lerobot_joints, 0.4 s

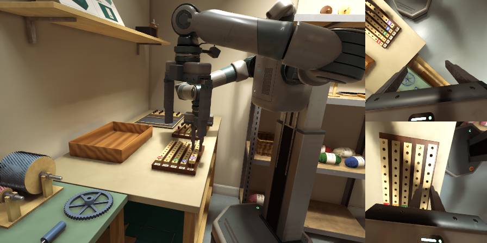R joints 69 5 -86 104 70 -97 29, 467 92 845, 0 0 -100, -92 38 0, 24. L joints 97 62 -85 92 -86 101 -119, 603 460 1065, 0 -1 -100, -50 87 0, 128. Torso joints 712. Base. Camera 708 1022 1229, -17 -95 -26, -99 16 5
{"right_j1.pos": 69.0, "right_j2.pos": 5.4, "right_j3.pos": -85.7, "right_j4.pos": 104.0, "right_j5.pos": 70.2, "right_j6.pos": -96.8, "right_j7.pos": 29.1, "right_grip.pos": 19, "left_j1.pos": 97.5, "left_j2.pos": 61.7, "left_j3.pos": -85.4, "left_j4.pos": 92.4, "left_j5.pos": -85.8, "left_j6.pos": 100.8, "left_j7.pos": -118.7, "left_grip.pos": 100, "t1.pos": 712.4, "forward.pos": 0.0, "left.pos": 0.0, "turn_left.pos": 0.0}

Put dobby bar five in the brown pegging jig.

{"right_j1.pos": 67.4, "right_j2.pos": 5.6, "right_j3.pos": -87.0, "right_j4.pos": 103.0, "right_j5.pos": 68.1, "right_j6.pos": -95.3, "right_j7.pos": 28.2, "right_grip.pos": 17, "left_j1.pos": 97.5, "left_j2.pos": 61.8, "left_j3.pos": -85.4, "left_j4.pos": 92.4, "left_j5.pos": -85.8, "left_j6.pos": 100.8, "left_j7.pos": -118.7, "left_grip.pos": 100, "t1.pos": 712.4, "forward.pos": 0.0, "left.pos": 0.0, "turn_left.pos": 0.0}
